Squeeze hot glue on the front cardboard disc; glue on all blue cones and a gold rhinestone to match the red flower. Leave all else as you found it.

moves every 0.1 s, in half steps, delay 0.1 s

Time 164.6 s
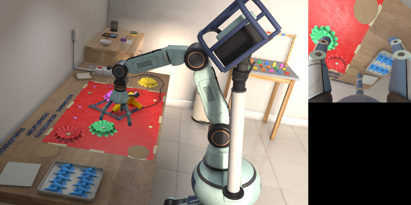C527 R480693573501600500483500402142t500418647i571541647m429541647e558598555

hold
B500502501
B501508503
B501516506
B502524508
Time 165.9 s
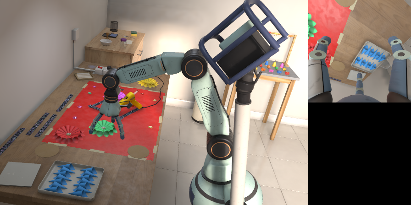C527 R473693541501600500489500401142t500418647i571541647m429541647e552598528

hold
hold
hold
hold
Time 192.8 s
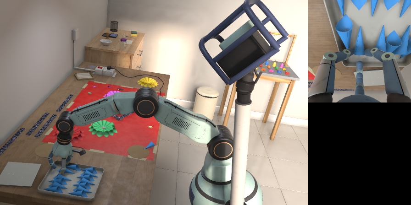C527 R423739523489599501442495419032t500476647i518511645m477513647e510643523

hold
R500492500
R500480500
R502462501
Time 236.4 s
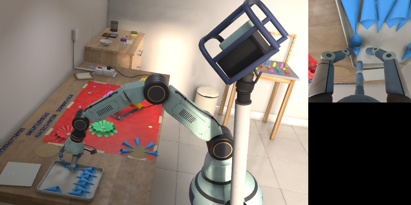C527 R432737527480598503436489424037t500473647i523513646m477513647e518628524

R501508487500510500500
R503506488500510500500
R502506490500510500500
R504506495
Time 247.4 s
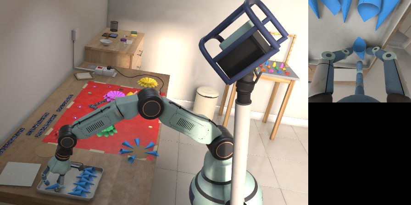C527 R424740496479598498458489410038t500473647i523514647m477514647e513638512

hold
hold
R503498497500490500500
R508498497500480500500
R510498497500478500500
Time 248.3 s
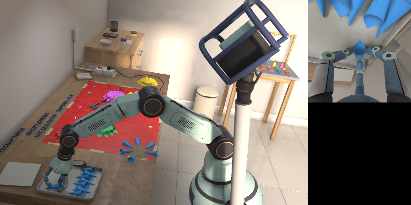C527 R426739495480598495474490404038t500473647i523514647m477514647e514636512

R500500500
hold
Rt500502501i499499501
Rt500502500i497498499
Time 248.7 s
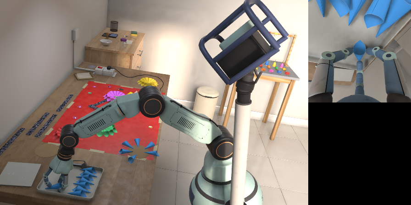C527 R426739495480598495474489404038t500473647i523514647m477514647e514636512

Rt500502500
Rt500503500i497498499
Ri497498499
Ri497498499
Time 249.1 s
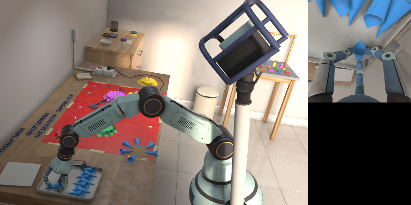C527 R426739495480598495474489404035t500475647i521512646m477514647e514636512

Rt500502500
hold
Rt500503500
hold
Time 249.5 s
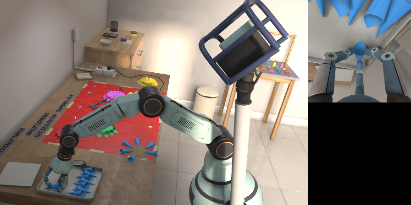C527 R426739495480598495474489404034t500476648i520512646m477514647e514636512

hold
hold
R500490500
R502480501
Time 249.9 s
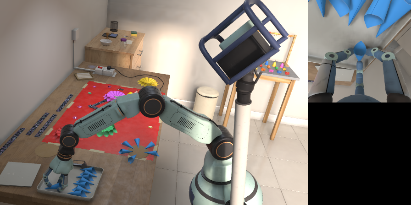C527 R426739495480598495474490404033t500476648i520513646m477514647e514636512

R502462501
R507448505500502500500
R534446522501510498500
R565456543501520498500
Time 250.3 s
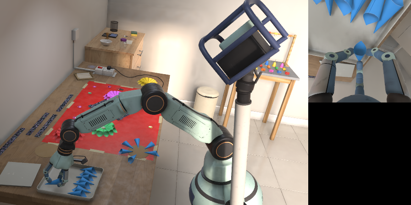C527 R428730496480598495473490404033t500476648i520513646m477514647e519628514

R595472564499530497500
R615490578500536496500
R624498584500542496500
R627500587500548496500
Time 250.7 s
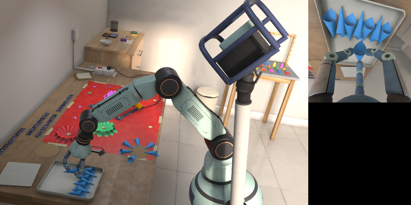C527 R449725511481598499451490413033t500476648i520513646m477514647e534611520

R630502589501552496500
R630502589501552496500
R627500587501552496500
R629502588501552498500
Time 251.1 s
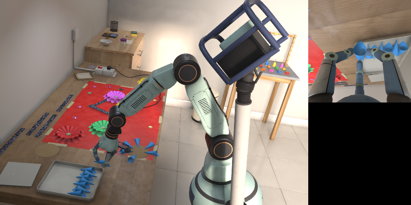C527 R478725530483598506422490438033t500476648i520513646m477514647e551599526

R630502589503552499500
R629502588503548499500
R622508583502544501500
R608518575504536501500
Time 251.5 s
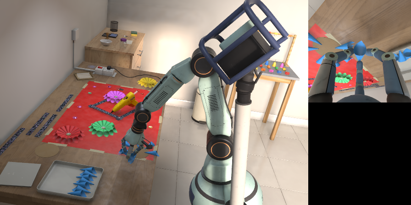C527 R506725549485598512405490470033t500476648i520513646m477514647e565593528

R577538554504528500500
R545554533503520499500
R517546516501512498500
R504526506
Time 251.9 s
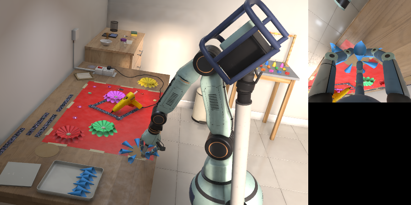C527 R521734559488598516401489488033t500476648i520513646m477514647e561595531

hold
hold
hold
hold
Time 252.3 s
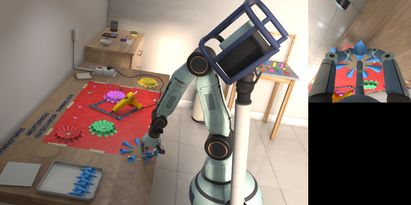C527 R521736559488598517401490489033t500476648i520513646m477514647e560595532

R500508500502502501500
R500516500
R498518499
R498514499
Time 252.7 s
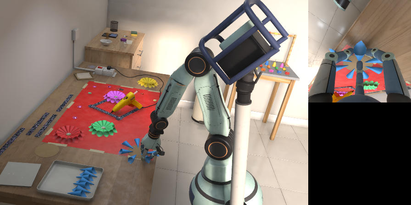C527 R521739559488598518401490490033t500476648i520513646m477514647e557597533

R500508500
hold
hold
hold
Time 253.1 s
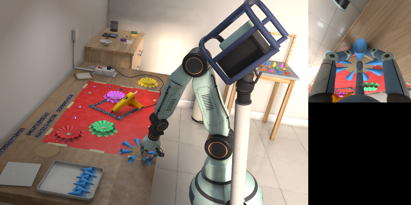C527 R521740559488598518401490490031t500478648i518511646m477514647e556597533

hold
hold
hold
hold
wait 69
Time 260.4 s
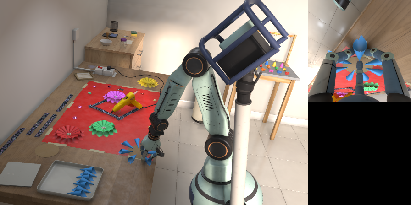C527 R521740559488598518401490490031t500478648i518511646m477514647e556597533

hold
hold
Rt500495499i505503501
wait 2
R500498500
R500488500
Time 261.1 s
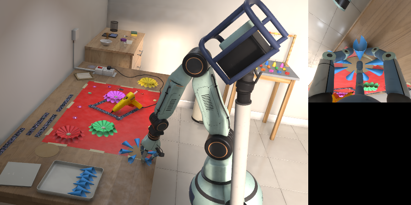C527 R521740559488598518401490490037t500473647i522513646m477514647e556597533

R500476500
R500462500
R500456500
R501470498
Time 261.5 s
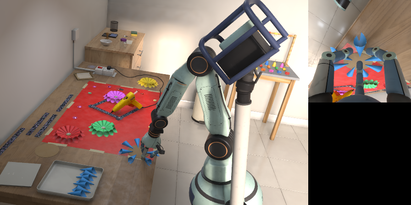C527 R521734559488598518401489490038t500473647i523513646m477514647e564593530

hold
hold
hold
Rt500495500i504502500m499501500
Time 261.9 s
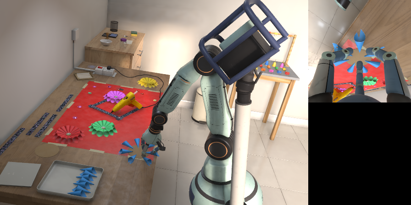C527 R521731559488598518401490490038t500473647i523513646m477514647e565593530

Rt500492502i506503502
Rt500492502i506503502
Rt500492501i506503501
Rt500494500i506504501
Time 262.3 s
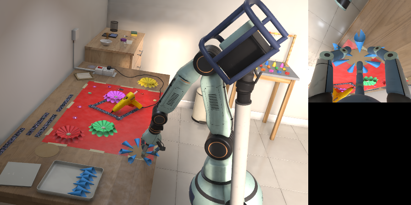C527 R521731559488598518401490490047t500466649i528516648m476514647e565593530

Rt500494500i506504501
Rt500494500i506504501
Rt500494500i506503501
Rt500494500i506503501
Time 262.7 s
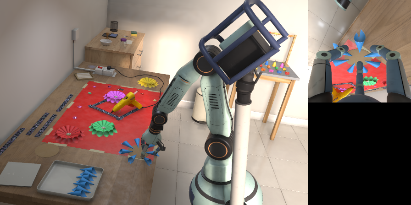C527 R521731559488598518401490490057t500458648i535520649m476514647e565593530

Rt500494499i506503500
Rt500494499i506504500
Rt500494499i506504500
R500496500t500494499i506504500
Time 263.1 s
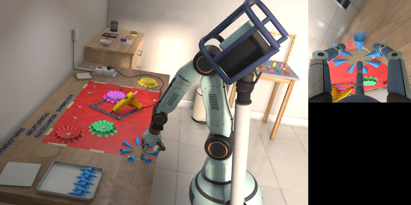C527 R521731559488598518401490490067t500451648i542524649m476514647e565593530

R503480499t500494499i506503500
R501462503i506503500
R477450521501502507500i506503500
R444446544507506516500i506504499
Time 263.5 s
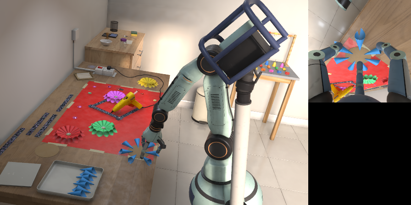C527 R520725560487598518401489490077t500445647i548528650m476514647e571591527

R414438569512508524500i506504499
R399432585515508532500i506504499
R398448584516506536500i506503499
R399472576514504536500i506503499
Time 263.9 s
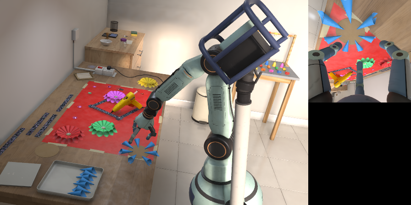C527 R501712576470591527405470494082t500444646i555532649m476514647e570591528

R401498570512500535500i506503498
R409518565510498534500i506504498
R410522570511500537500i506504498
R403516586511502543500i505503499
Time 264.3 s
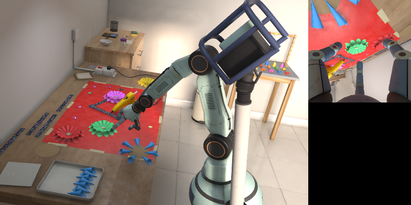C527 R479712591449579534415448491088t500444646i562536647m476514647e556598538

R400502605510510551500i504502499
R407484614500524558500i503501499
R423472624491536565500i503501499
R442472634485542571500
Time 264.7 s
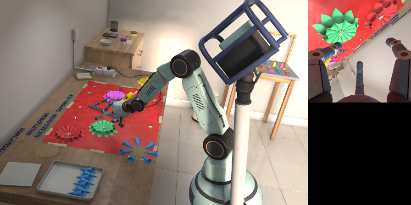C527 R458710614428553545440420499091t500444646i566538646m476515647e542610552

R474486640482542572500
R520512635483538564500i501501500
R560534619485534548500i501501500
R593548606489530534500i501501500
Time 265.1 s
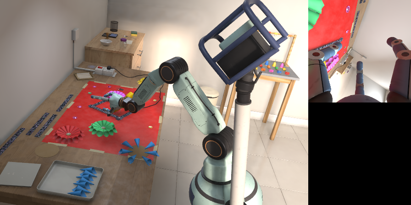C527 R456708645426524563487403522092t500444646i568539645m476515647e536624567

R615552591491526522500i501501500
R625550580492526514500i501501500
R628546568493524508500i502501500
R629544560493524506500
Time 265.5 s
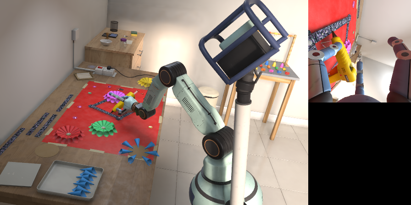C527 R482719664437518575507404529094t500444646i570541645m476515647e541631580

R613538545495522507500i502501500
R580526527496516505500i502501499
R548516515i503501499
R521506506498504499500i503501499
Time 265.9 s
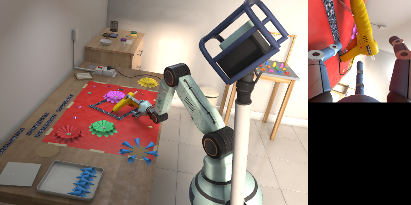C527 R504725673446519582515406531095t500444646i572542645m476515647e546634587

R504502501
Ri502501499
Ri502501499
R499500504
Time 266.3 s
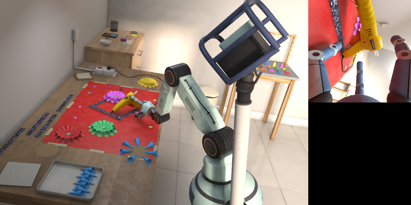C527 R505726673447520583514406531097t500444646i575543644m476515647e546634587

R496502511i501501500
R491504522501500503500
R484508541501498503500i501501500
R479510552i502501499
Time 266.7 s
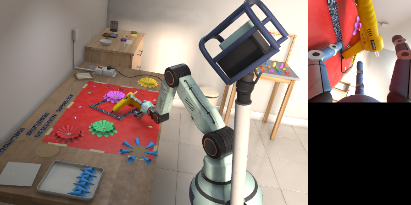C527 R504727677447519583515406531099t500444646i577544643m476515647e546637589

R475506552
R474504543
R483502526
R491500512
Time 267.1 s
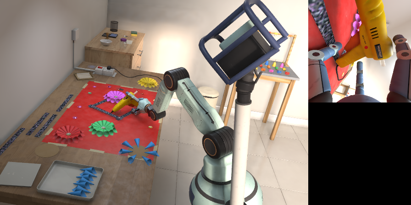C527 R498728688446519582515406531100t500444646i578545643m476515647e546643592

hold
hold
hold
Rt500504500i488494504m504497500
hold
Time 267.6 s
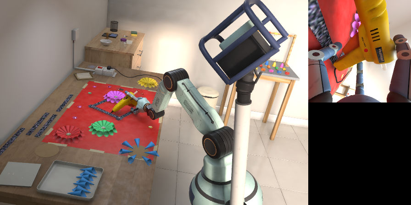C527 R498728688446519582515406531098t500445646i577544643m476514647e546643592

Rt500503500i489494503m504497500
Ri497498501m504497500
Rm504497500
Rt500496500m505498500
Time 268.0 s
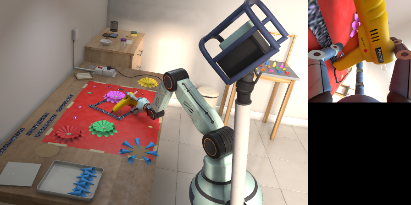C527 R498728688446519582515406531087t500447646i569540646m481511647e546643592

Rm502499500
Rt500504500i493496503m504498498
Rt500510500i487493504m508495496
Rt500513499i484491504m511493494
Ri485491504
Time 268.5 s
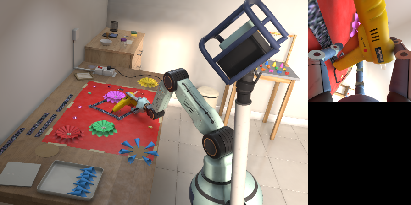C527 R498728688446519582515406531082t500449647i566539646m483510646e546643592

hold
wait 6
R499482502
R499458502
R502420494503496499500i490495503m508494496
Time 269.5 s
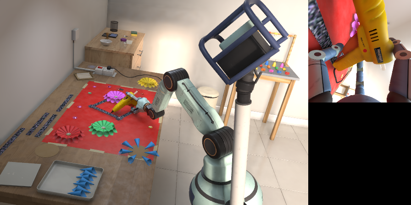C527 R498726689446519582515406531080t500448646i564537647m485510646e546640591

R506390479506492496500
R504388452515480489500
R501400423524464482500m506494496
R497426400529454477500
